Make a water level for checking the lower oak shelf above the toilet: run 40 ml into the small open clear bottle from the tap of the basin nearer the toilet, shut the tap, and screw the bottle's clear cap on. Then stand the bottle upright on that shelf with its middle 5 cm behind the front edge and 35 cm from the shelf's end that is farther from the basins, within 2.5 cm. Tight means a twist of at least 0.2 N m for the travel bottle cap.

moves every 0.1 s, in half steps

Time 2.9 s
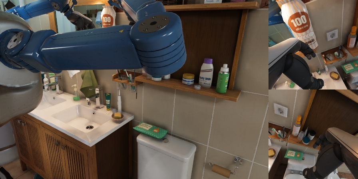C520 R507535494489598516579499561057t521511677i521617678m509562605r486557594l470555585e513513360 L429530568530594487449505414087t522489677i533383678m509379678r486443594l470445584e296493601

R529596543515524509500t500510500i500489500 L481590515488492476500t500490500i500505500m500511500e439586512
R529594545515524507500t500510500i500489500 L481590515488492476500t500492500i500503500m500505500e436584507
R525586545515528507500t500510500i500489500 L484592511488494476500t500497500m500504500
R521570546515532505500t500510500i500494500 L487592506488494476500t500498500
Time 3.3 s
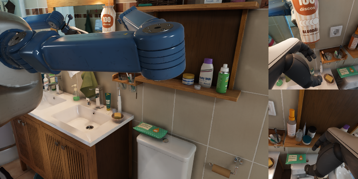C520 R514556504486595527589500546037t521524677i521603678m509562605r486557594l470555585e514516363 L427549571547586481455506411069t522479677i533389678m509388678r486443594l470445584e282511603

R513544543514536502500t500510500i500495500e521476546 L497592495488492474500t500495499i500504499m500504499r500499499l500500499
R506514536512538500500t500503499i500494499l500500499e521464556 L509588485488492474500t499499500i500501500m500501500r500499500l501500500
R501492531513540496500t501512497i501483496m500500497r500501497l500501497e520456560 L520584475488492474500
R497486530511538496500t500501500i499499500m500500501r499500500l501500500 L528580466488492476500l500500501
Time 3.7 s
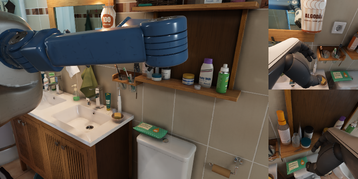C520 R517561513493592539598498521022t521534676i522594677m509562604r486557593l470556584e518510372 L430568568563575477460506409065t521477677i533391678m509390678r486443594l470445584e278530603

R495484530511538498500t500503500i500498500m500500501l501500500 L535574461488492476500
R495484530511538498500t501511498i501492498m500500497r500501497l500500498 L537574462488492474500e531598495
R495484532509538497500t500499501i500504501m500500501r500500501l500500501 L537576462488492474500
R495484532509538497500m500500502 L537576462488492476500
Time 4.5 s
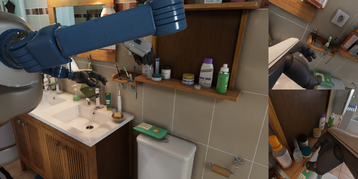C520 R518555527520584550594498466024t521535677i522598678m509562606r486557594l470555585e523494406 L448599552586544474470502405066t521478677i533390678m509390678r486442594l469445585e291573595

R496486526506530499500 L525552472493494483500e516590456
R495488519504524499500 L520542479492494487500e506586452
R494490511502514498500 L512524488495496491500e500562462
L505510495
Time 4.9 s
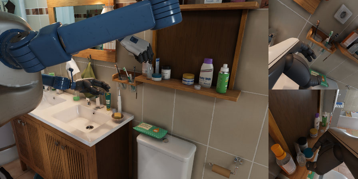C520 R518553532529582549586500450024t521535677i521598678m509562606r486557594l470555585e522490418 L453608547590535474472500404066t521478677i533390678m509390678r486442594l469445585e292590586

R498496500500502500500 L500498498500498498500
R498498498
hold
R509506508
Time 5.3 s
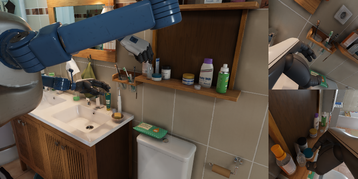C520 R518553532529582549586500449024t521535677i521598678m509562606r486557594l470555585e522490419 L453608547591534475473500404066t521478677i533390678m509390678r486442594l469445585e292591585

R525516520
R535526532e503510521
R538530539e501508529
R530526538502500500500e501510529
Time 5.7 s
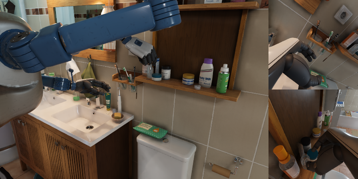C520 R525558538529582549586500449024t521535677i521598678m509562606r486557594l470555585e522492422 L453608547591534475473500404066t521478677i533390678m509390678r486442594l469445585e292591585

R519516532
R507506517 L496498499
R499500506
hold
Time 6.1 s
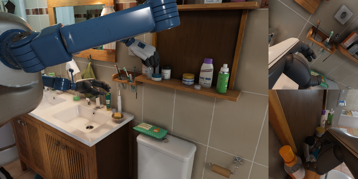C520 R529561543529582549586500449024t521535677i521598678m509562606r486557594l470555585e522493425 L453608547591534475473500404066t521478677i533390678m509390678r486442594l469445585e292591585

hold
hold
hold
hold
R494494499
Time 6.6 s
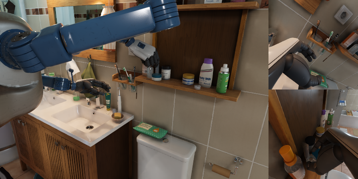C520 R529561543529582549586500449024t521535677i521598678m509562606r486557594l470555585e522493425 L453608547591534475473500404066t521478677i533390678m509390678r486442594l469445585e292591585

hold
hold
hold
Rt500502500
R496500499t500506500i500496500
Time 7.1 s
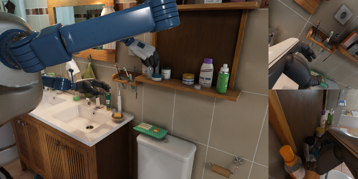C520 R528561543529582550586500449023t521536677i521598678m509562606r486557594l470555585e522493425 L453608547591534475473500404066t521478677i533390678m509390678r486442594l469445585e292591585

Rt500509500i500493500
Rt500511500i500490500
Rt500505500i501489500
Rt500505500i500495500
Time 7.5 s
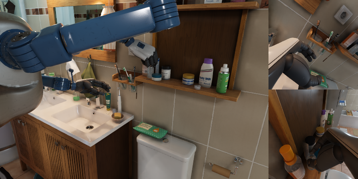C520 R528561543529582550586500449009t521544677i522588679m509562606r486557594l470555585e522493425 L453608547591534475473500404066t521478677i533390678m509390678r486442594l469445585e292591585

Rt500503499i500498499r500500499
Rt501509497i501495498m500500497r500501497l500500498
Rt501513496i501490497m500499495r500500496l501500496
Ri502488496r500500496l501501496
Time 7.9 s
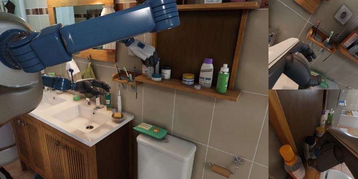C520 R528561543529582550586500449006t521547676i522588678m509561602r486557591l470556582e522493425 L453608547591534475473500404066t521478677i533390678m509390678r486442594l469445585e292591585

R496496497t502512497i502487496m500500495r500500496l501501496
R495484495500498500500m500500495r500500496l501501496
R492470488500496500500r500501496
R484470473500488500500i501489497m500500496r500501496l500501497
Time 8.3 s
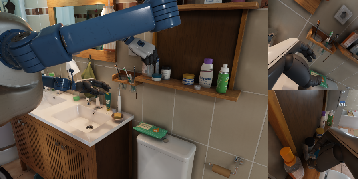C520 R528558542528582550587500450006t521547676i522587678m509562597r486557586l470557578e522492423 L453608547591534475473500404066t521478677i533390678m509390678r486442594l469445585e292591585

R475478455500478500500m500500496r500501496l500501497e503502434
R469486442500470500500e503512411
R466492437502466500500m500500496r500501497l500501497e504530393
R466500437502464500500e501544387
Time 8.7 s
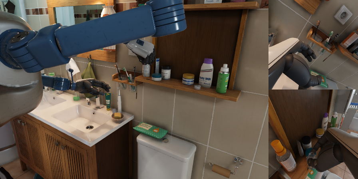C520 R521556531518582554595500468006t521547676i522587678m509562593r486558582l469558575e523495404 L453608547591534475473500404066t521478677i533390678m509390678r486442594l469445585e292591585

R465504445500462500500m500501497r499502498l500501498e494542393
R462512463500462500500
R456520483500462502500m500502498r499502498l500501499
R453530502500462502500
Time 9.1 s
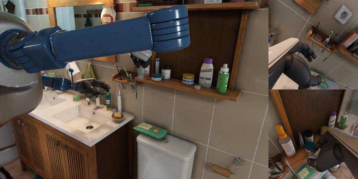C520 R512559523501582557600500499007t521547676i522587678m510564589r485560580l469560572e521504385 L453608547591534475473500404066t521478677i533390678m509390678r486442594l469445585e292591585

R450536518502462500500
R449542524502464500500
R450542522502464502500
R450540522502462502500e501514496
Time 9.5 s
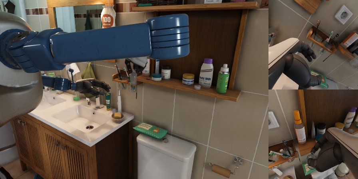C520 R501569528485582555597500526007t521547676i522587678m510564589r485560579l469560572e521509382 L453608547591534475473500404066t521478677i533390678m509390678r486442594l469445585e292591585

R450540522502462500500e502508502
R449540524502462500500
R449542524502464502500
R449540526502464502500
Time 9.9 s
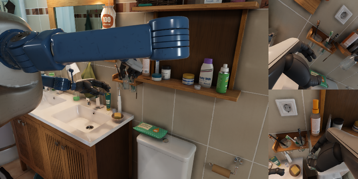C520 R490578533471583548586500552007t521547676i522587678m510564589r485560579l469560572e522511383 L453608547591534475473500404066t521478677i533390678m509390678r486442594l469445585e292591585

R451542526502464500500
R451542526502464500500
R449540526502464502500e509496540
R443540525502466502500e510492550
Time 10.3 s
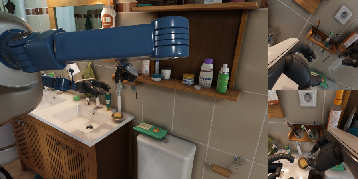C520 R480586538460583540571500571007t521547676i522587678m510564589r485560579l469560572e524512390 L453608547591534475473500404066t521478677i533390678m509390678r486442594l469445585e292591585

R439538526502470500500e510496561
R435534524502480500500e509506564
R438526520502488500500e508510562
R440518516e509512552
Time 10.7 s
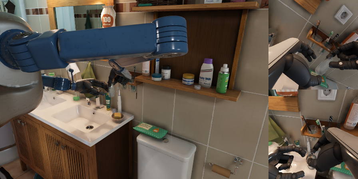C520 R466594543454582533557500582007t521547676i522587678m510564589r485560579l469560572e526512401 L453608547591534475473500404066t521478677i533390678m509390678r486442594l469445585e292591585

R445514513t504512497r500501500e508512550
R452512510
R460510509
R477504506
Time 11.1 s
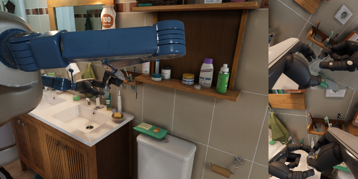C520 R456597545454582533558500582007t522547677i522588678m510564589r486561580l469560572e527514410 L453608547591534475473500404066t521478677i533390678m509390678r486442594l469445585e292591585

hold
hold
hold
hold
Lt500497500i500502500m500502500
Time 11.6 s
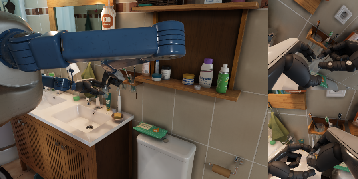C520 R456597545453582533558500582007t523547677i522588678m510564589r486561580l469560572e527515411 L453608547591534475473500404066t521478677i533390678m509390678r486442594l469445585e292591585

Rt501512497 Lt500494500i500505500m500505500e498506498
Lt500491500i500508500m500508500
R496498499 Lt500490500i500510500m500510500e497508493
L498498500t500489500i500511500m500511500
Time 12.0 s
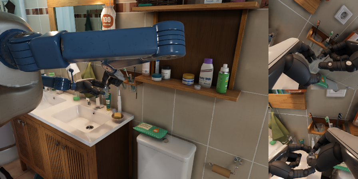C520 R456597545453582533558500582007t522547677i522588678m510564589r486561580l469560572e527515411 L453608547591534475473500404049t521469677i533399678m509399678r486442594l469445585e292592584

Lt500489500i500511500m500511500
Lt500497499i500501500m500501500l501500499
Lt501491497i499502499m500502498r500500497l501499497
Lt502481494i499507497m500507496r500500496l501499496
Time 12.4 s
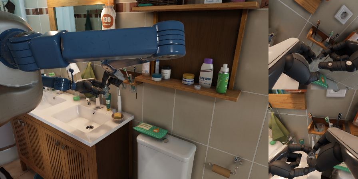C520 R456597546453582533558500582007t522547677i522588678m510564589r486561580l469560572e527515411 L453608547591534475473500404038t521463676i533405678m509404678r486442593l470444584e292592584

Lt503477494i499510497m500510496r500500496l501499496
Lt502479494r500500496l501499496
Lt502478494i499511497m499512496r500500496e497506495
Lr500499496l500499497
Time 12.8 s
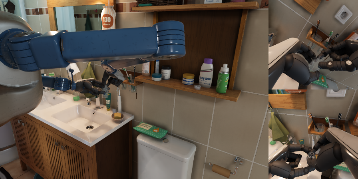C520 R456597546453582533558500582007t522547677i522588678m510564589r486561580l469560572e527515411 L453608547591534475473500404034t521461676i534406677m509405677r486442588l470443578e291593583

Lr500499496l500499497e497510493
Lm500511497r500499496l500499497
hold
Lr499499496l500499497
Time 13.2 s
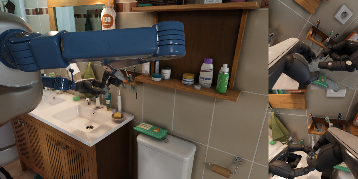C520 R456597546453582533558500582007t522547677i522588678m510564589r486561580l469560572e527515411 L453608547591534475473500404034t521461676i534406677m509405677r486441583l470442575e291594582

hold
hold
Lr500498499
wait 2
Rt501506498i501494498
Rt499500500i500499500
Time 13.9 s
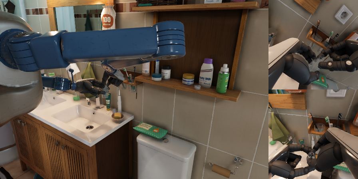C520 R456597546453582533558500582007t522547677i522588678m510564589r486561580l469560572e527515411 L453608547591534475473500404034t521461676i534406677m509405677r486439580l469441573e291594582

Rt500499500i500501500
hold
Rt500499500i500501500
Ri500501500
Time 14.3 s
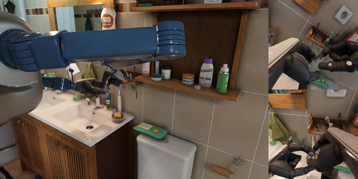C520 R456597545453582533558500582010t522545677i522590678m510564589r486561580l469560572e527515411 L453608547591534475473500404034t521461676i534406677m509405677r486439580l469441573e291594582

Rt500495500i499505500m500500501r500500501l500500501 L496498499
Rt500491500i500508500m500500503r500500504l500500504
Rt500490500i500509500m500498510r500499506l501497507
Ri500505500m499499506r500497510l502496508
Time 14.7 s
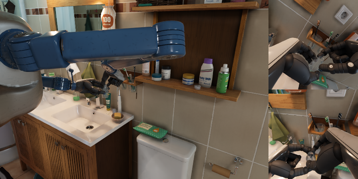C520 R456597545453582533558500582022t522537677i522597678m510563593r486561584l468559576e527515411 L453608547591534475473500404034t521461676i534406677m509405677r486439580l469441573e291594582

Rm499498511
Rm499499508r500500503l500500502
Rm500500507r500500503l500500503
hold
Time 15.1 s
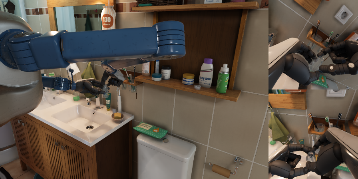C520 R456597545453582533558500582025t521534677i522600678m509561604r486559591l469556582e527515411 L453608547591534475473500404034t521461676i534406677m509405677r486439580l469441573e291594582

R501486496
R510466491r500499501
R512448492497492493500r500499501
R502440500491482482500e488420520
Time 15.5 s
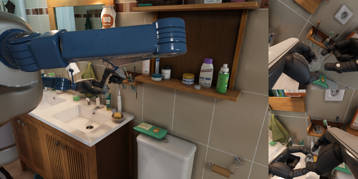C520 R459591544454583532556499583025t521534677i522600678m509562605r486557593l469556584e526511407 L453608547591534475473500404034t521461676i534406677m509405677r486439580l469441573e291594582

R485446516487472471500e484400558
R471460530484466465500e481412586
R463474536484462461500e477424602 L487506508
R459480538485460459500e470424608 L471518517500498500500e463514480
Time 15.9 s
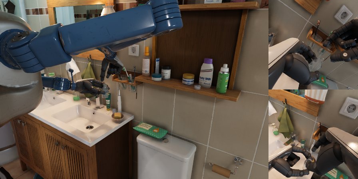C520 R455583548470594514535497594025t522534677i522600678m509562605r486557594l469556584e523493422 L452609548591534475473500404034t521461676i534406677m509405677r486439580l469441573e290594582

R453486539489462460500e461428613 L451532526500494500500t503478495m499512496e437524467
R445496539492462460500e456438616 L436546532500492498500e424514469
R440506543499460459500e452452618 L427552538500492498500e419498474
R437518548503460460500e450468619 L424558542498490498500e417492474
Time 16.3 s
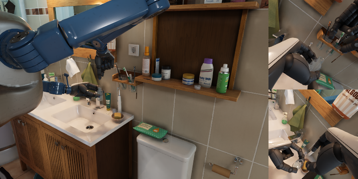C520 R446583557497600503506497600025t522534677i522600678m509562605r486557594l469556584e513479446 L440618555592534479478500403034t522461676i534406677m509406677r486439580l469441573e274597576

R435524552506462463500e446482617 L422560544498490500500e421488475
R433526550506462463500e443488612 L424562544500490500500e427486476
R435528548508460463500e439494607 L428562545500490500500e435488477
R435530548510458463500e438502601 L434566546500490500500e447490475
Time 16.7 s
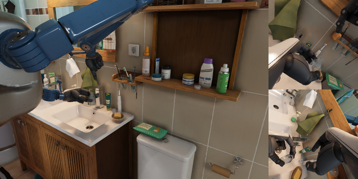C520 R434589569525597509476497597025t522534677i522600678m509562605r486557594l469556584e500474470 L424631565593534485484500401034t522461676i534406677m509406677r486439580l469441573e258594571

R441532547512460467500e447514588 L444568543500490500500e461496477
R452534543513464474500e459528572 L459564538500492500500e474510475
R461540540514466478500e472540560 L470562535500492500500e477532456
R463544540515466480500e481552554 L474564534500492500500e477550433
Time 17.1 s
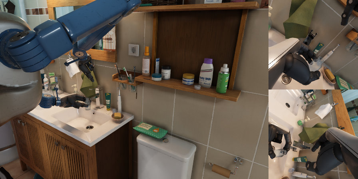C520 R423596580541588525450499586025t522534677i522600678m509562605r486557594l469556584e489477487 L414646575594533490490500401034t522461676i534406677m509406677r486439580l469441573e250596564

R462546542517464483500e487562551 L476566536500492500500e479558419
R462550546519464485500e499578542 L473568538502490500500e487564411
R462552546519462485500e515606533 L473570542502490500500e492568401
R466550543519464485500e527620521 L473568540500490500500e500566401
